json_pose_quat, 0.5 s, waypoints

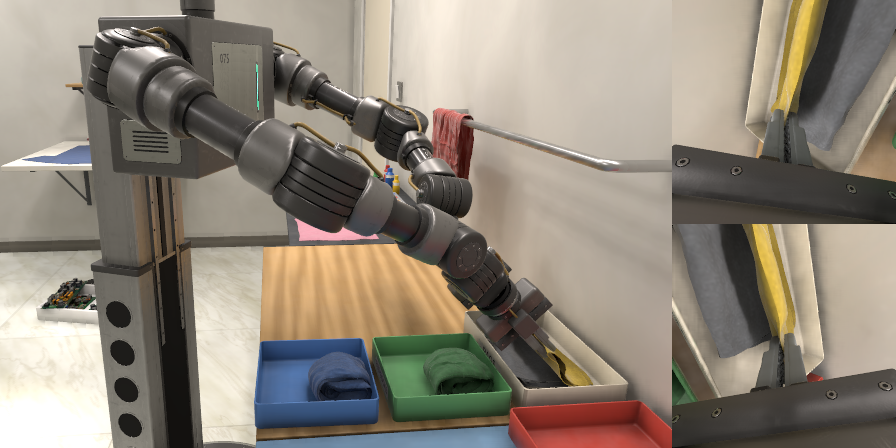R 729 -100 76, 61 35 -71, 65 29 70, 4. L 675 26 78, 68 20 -71, -65 -28 -70, 3. Base. Camera 628 -1026 537, -27 92 -28, 96 28 1
{"right": {"position": [0.729, -0.100, 0.076], "rotation": [0.177, 0.493, 0.783, 0.336], "gripper": 0.004}, "left": {"position": [0.675, 0.026, 0.078], "rotation": [0.297, -0.763, 0.521, -0.242], "gripper": 0.003}, "base": [0.000, 0.000, 0.000]}

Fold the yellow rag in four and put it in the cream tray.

{"right": {"position": [0.715, -0.107, 0.057], "rotation": [0.128, 0.515, 0.805, 0.264], "gripper": 0.000}, "left": {"position": [0.660, 0.020, 0.057], "rotation": [0.221, -0.791, 0.535, -0.196], "gripper": 0.000}}
